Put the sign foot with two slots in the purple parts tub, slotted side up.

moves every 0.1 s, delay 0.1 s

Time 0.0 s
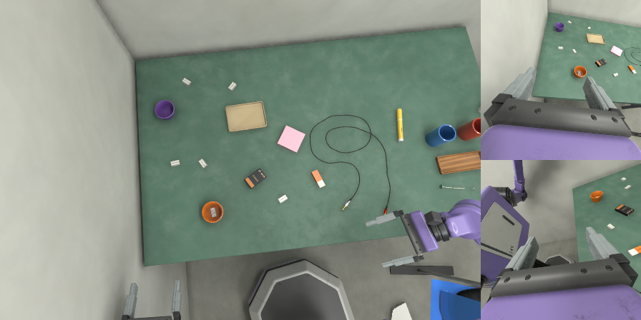C578 R583702244414541471477519596094e696699210 L446696220493555583600503506094e448729119

hold
B500500496
B500500485
B500500471
L501500501 B500500457
R502500500 B500500445
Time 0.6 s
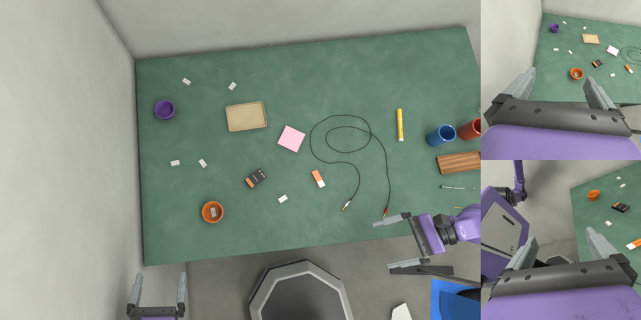C578 R591702243412541478485519597094e700699200 L452696230500555583600503498094e447729129

L502500501 B500500436
B500500430
B500500427
B500500427
L500499500 B500500430
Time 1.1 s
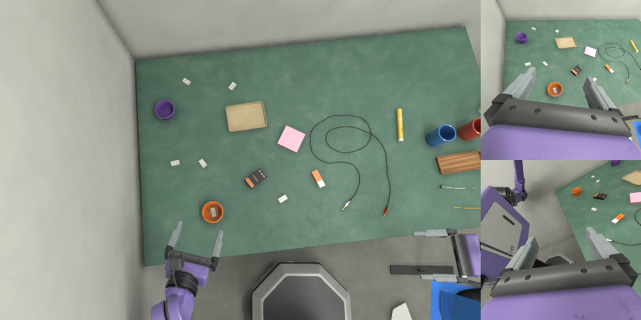C578 R618702234409541504513519597094e709699166 L481696261523555580595503470094e446729163

B500500436
B500500445
B500500456
L499500500 B500500469
B500500483
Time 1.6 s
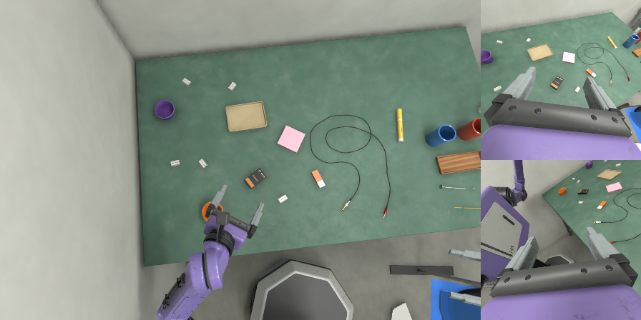C578 R631702226411541519529519594094e710699139 L501696275536555575589503455094e451728187

R499500501 L498500499
hold
hold
hold
L500500500
hold
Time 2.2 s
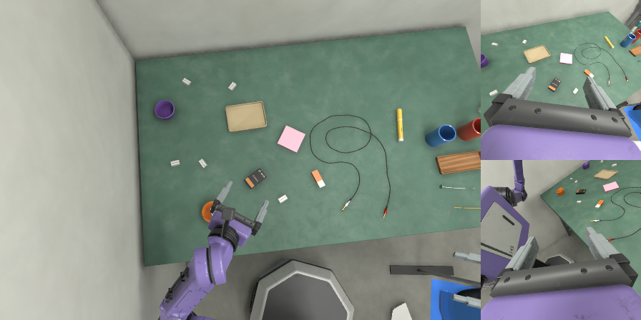C578 R632702225411541520530519594094e710699138 L502696275537555575589503454094e452729188

hold
L489508498493495501492e496492494
L479516497487491501477e494487491
L472523496482488502500
L471526496481487502485
L472528495481486502500
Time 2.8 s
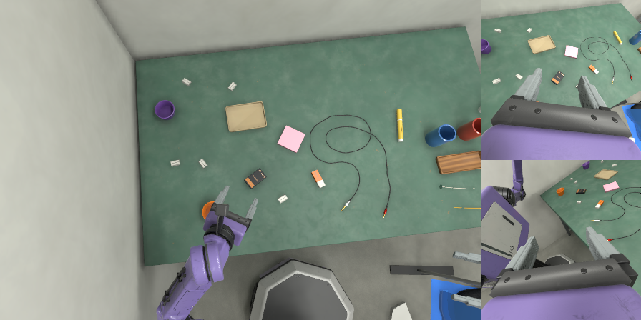C578 R632702225411541520529519594094e710699139 L495702274529567569593498463058e450724185

L474529495481486502485
L476530495481486502500
L477531495481487502480
L479532494480487502500
L481533494480487502500
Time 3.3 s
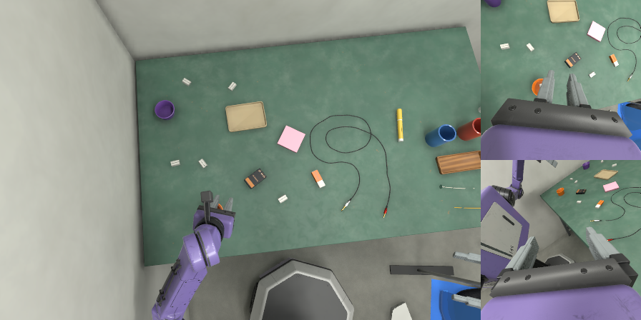C578 R632702225411541520530519594094e710699139 L484715272515585551599492485021e449720184

L483533494480486502500
L485534494481486502500
L487534495481487502500
L489535495481487502500
L491535494481487502500
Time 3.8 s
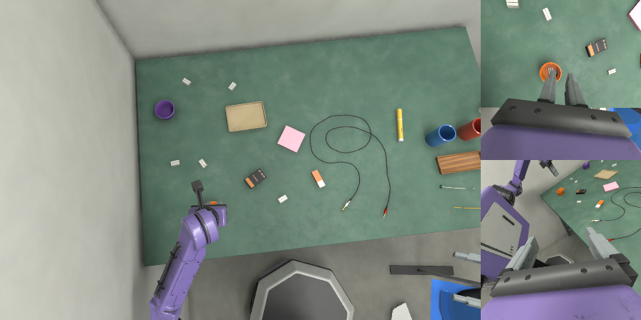C578 R632702225411541520530519594094e710699138 L477730269505597526599493507021e448715186

L492535494481487502500
L494533495484489502500
L495530496487491502500
L497520498
hold
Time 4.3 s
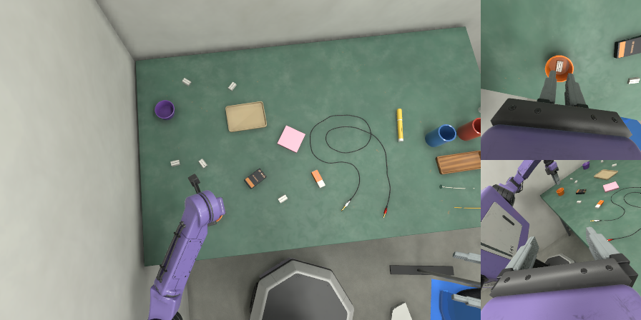C578 R632702226411541520530519594094e710699138 L474745267500600501597499525021e448711190

hold
hold
L501510499
L501519498500501500500
L501527498
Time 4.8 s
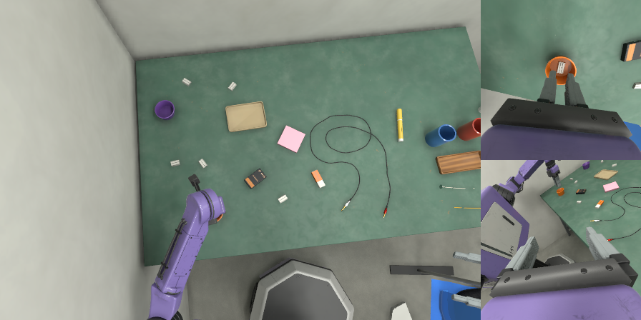C578 R632702225411541520530519594094e710699139 L474750267500600500597500526021e448712189

L501528499
L501526499
L500522500
L500516500
L500512500
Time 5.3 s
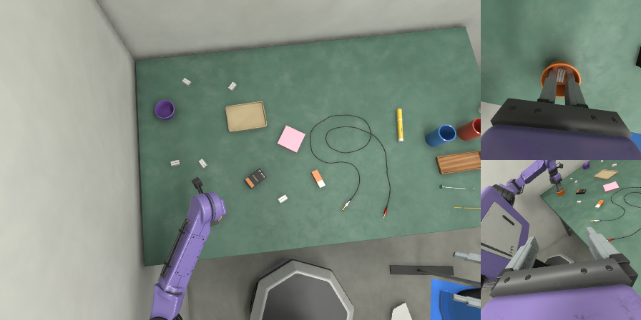C578 R632702225411541520530519594094e710699139 L474760267500600500597500525021e448714187

L500508500
L500506500
hold
hold
L500500500
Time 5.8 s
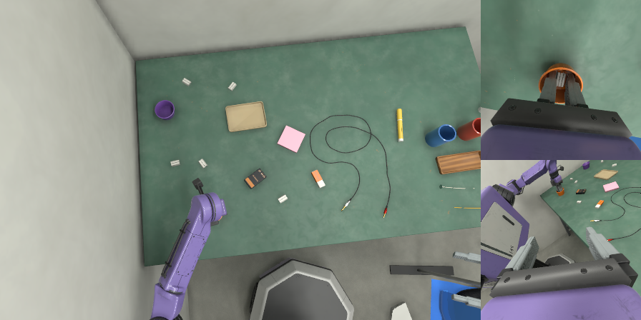C578 R632702225411541520530519594094e710699139 L474762267500600500597500525021e448715187

hold
hold
L500500500499500500497
hold
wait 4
L500493500
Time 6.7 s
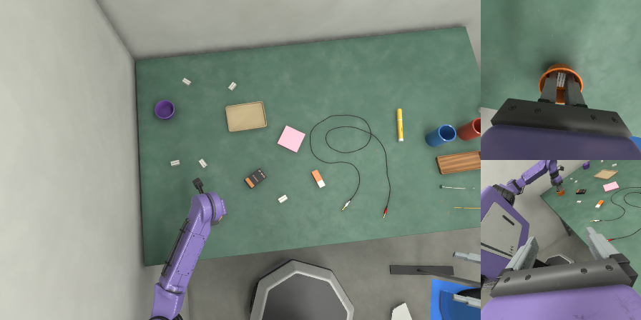C578 R632702225411541520530519594094e710699139 L474762267500600499597500525020e448715188

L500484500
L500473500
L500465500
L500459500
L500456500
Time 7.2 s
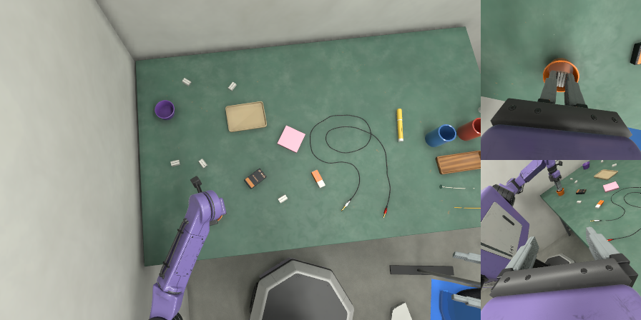C578 R632702225411541520530519594094e710699139 L474748267500600500597500525020e448712189

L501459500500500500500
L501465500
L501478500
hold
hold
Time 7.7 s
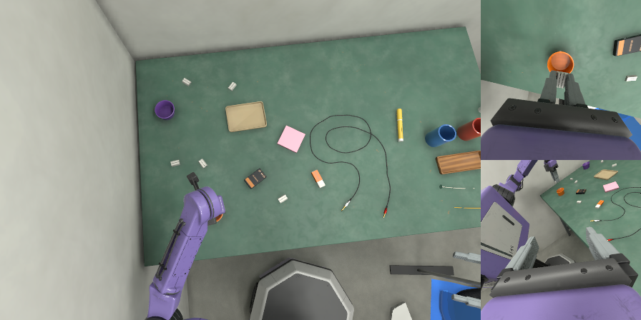C578 R632702225411541520530519594094e710699139 L474737267500600500597500525020e448709192

hold
hold
B506500502
B515500506
B527500510
B537500514
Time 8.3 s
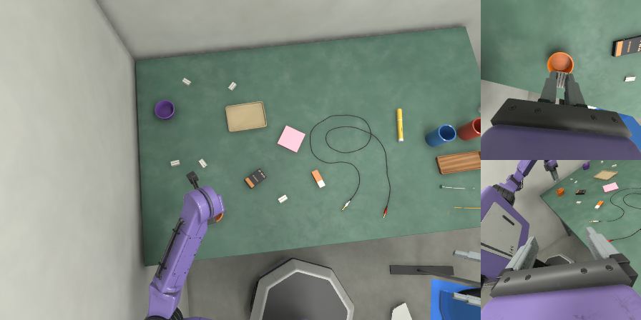C578 R632702229411541519529518594094e712699146 L474737269500600500596500526020e449709196

B546501518
B553501521
L499500500 B560501522
B564501523
B566502526
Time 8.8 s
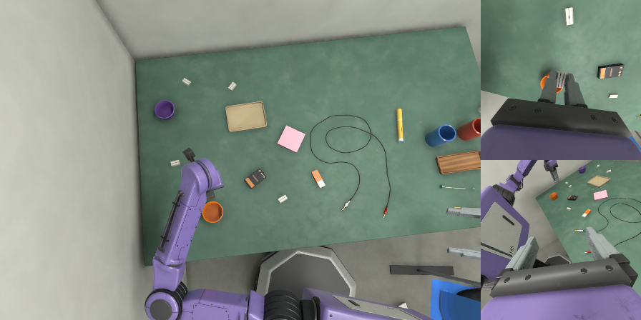C578 R632702261410541512522519596094e718699186 L471737289500600500594500533020e452709215

B567502526
L499500499 B566502524
B562501522
B557501521
B550501519
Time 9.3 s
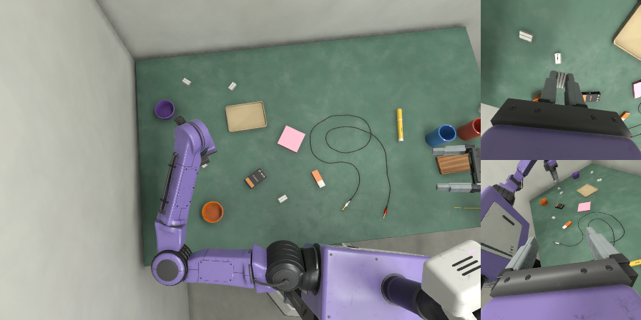C578 R628702301409541504513519597094e721699233 L466737314500600500591500542020e453709237

L500500499 B542501516
L500500499 B532501511
B521500507
B510500503
hold
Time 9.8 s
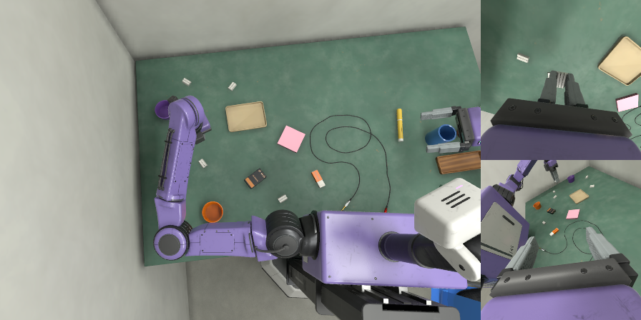C578 R625703321409541499508519598094e721699253 L462738326500600499589500546020e453709247

hold
hold
hold
hold
hold
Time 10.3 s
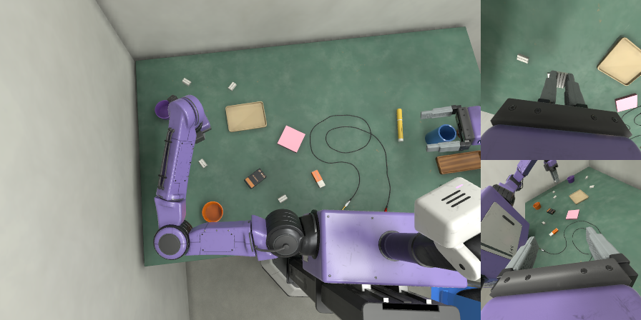C578 R625702321409541499508519598094e721699253 L462737326500600500589500546020e453709247

hold
L487498513500502500500
L472496527500504500500
L460495539500506500500
L454497544500508500500
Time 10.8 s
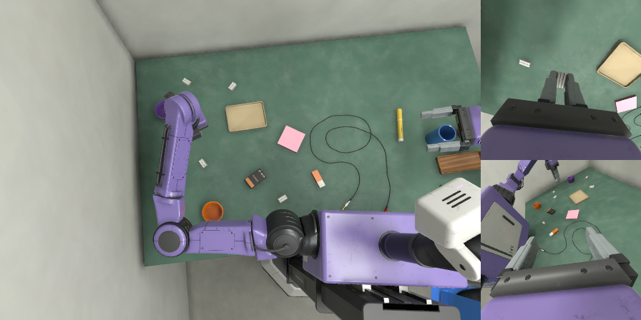C578 R625702320409541499508519598094e721699253 L456736331500600500590500544020e453705253

L452500546501508500500
L452505546501508501500
L454512544501508501500
L458519540501507501500
L468525531501505501500
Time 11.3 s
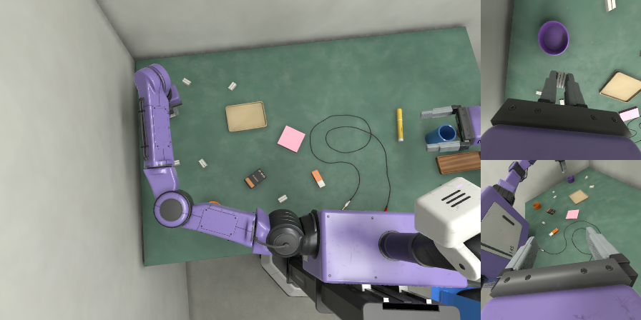C578 R625702321409541500508519598094e721699253 L434739352501600499595499532020e456695272

L478526521502504501500
L488519511
hold
hold
hold
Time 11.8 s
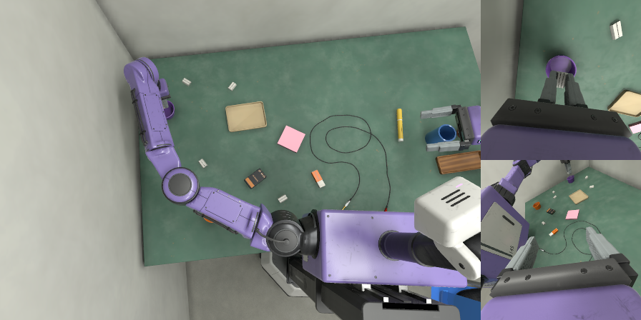C578 R625702321409541499508519598094e721699253 L428746357501600500596499528020e459695279

L500508500500500501500
L500517500
L501524499
L500525499
L500523500
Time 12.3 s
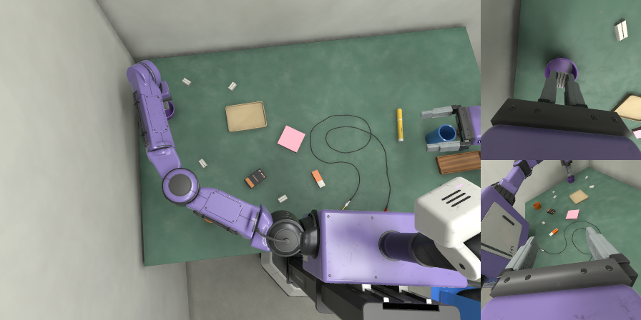C578 R625702321409541499508519598094e721699253 L429753357500600500596500528020e459697279

L500519500
L501514500
L500511500
L500508500
L500505500
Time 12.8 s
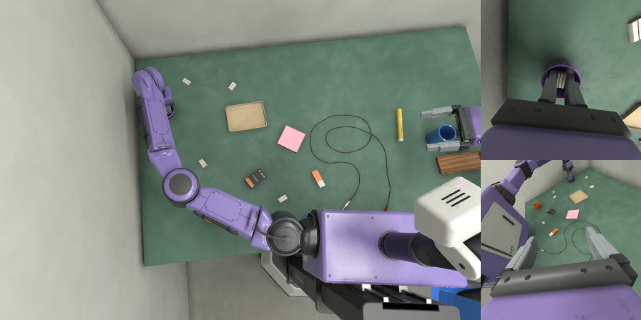C578 R625702321409541499508519598094e721699253 L428760357500600500596500528020e459699279

hold
L500501500
hold
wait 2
L500499500500500500504
hold
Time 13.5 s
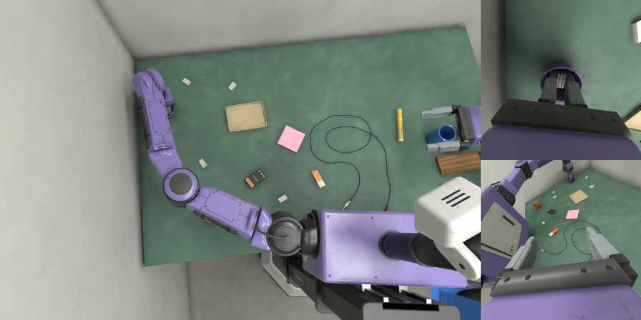C578 R625702321409541499508519598094e721699253 L428761357500600500596500528020e459699279

hold
hold
L500495500
L500486500
L500474500
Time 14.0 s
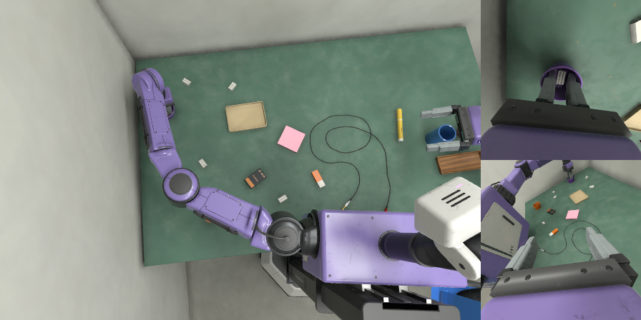C578 R625702321409541499508519598094e721699253 L428759357500600500596500528024e459698279

L501463500
L501458500502500502500
L501459500505500505500
L500464499508500508500
L500468498511500511500
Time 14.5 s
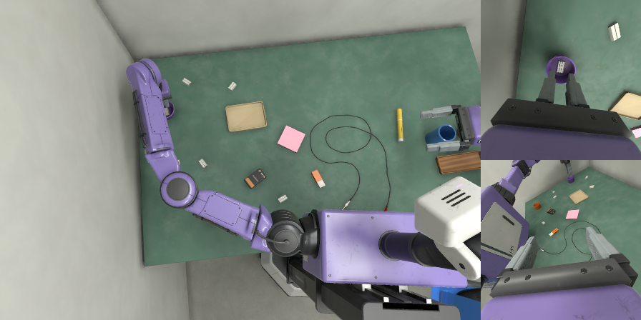C578 R625702321409541499508519598094e721699253 L429742357495600506596504528024e457695275

L502471496514500513500
L505473495515500514500
L507474492516500513528
L509476490515500513500
L510478488515500513540
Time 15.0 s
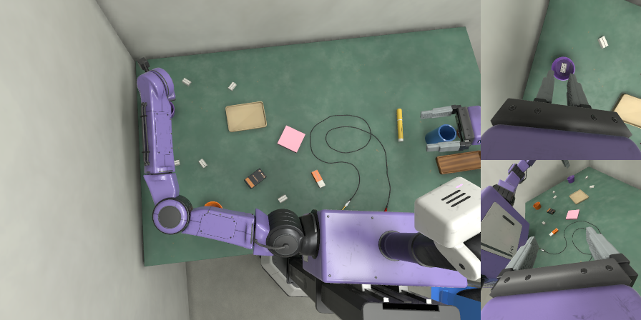C578 R625702321409541499508519598094e721699253 L431730355475593527594517531052e453701259

L512480487515500514527
L513482486515500514526
L514484485515500514500e501519466
L515486484515500513500
L515487483515500513500
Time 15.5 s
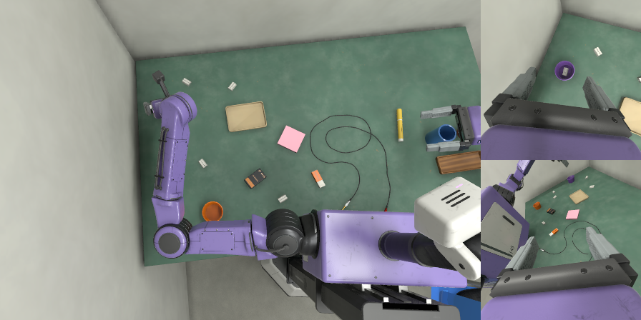C578 R625702321409541499508519598094e721700253 L437722348454574549588530537094e453710244

L513490486512500510500
L508494491508500506500
hold
hold
hold
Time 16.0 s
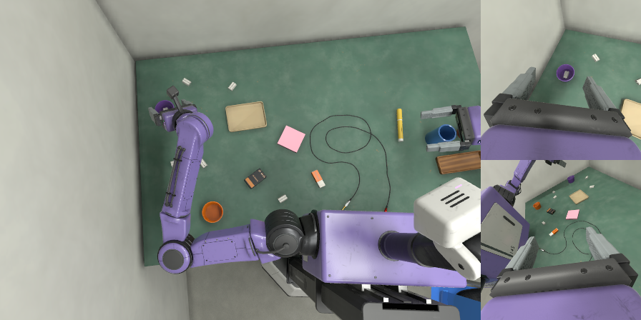C578 R625702321409541499508519598094e721700253 L440720345449566555586533540094e455715237

hold
hold
hold
hold
hold
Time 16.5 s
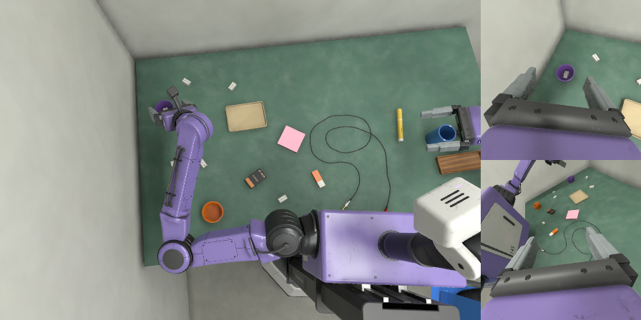C578 R625702321409541499508519598094e721700253 L440720345449566555586533540094e455715237

hold
hold
hold
hold
hold
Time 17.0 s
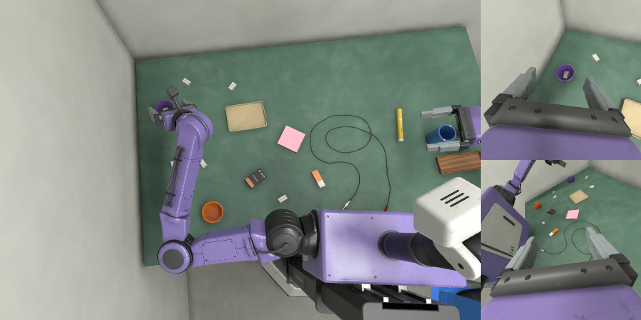C578 R625702321409541499508519598094e721700253 L440720345449566555586533540094e455715237

done
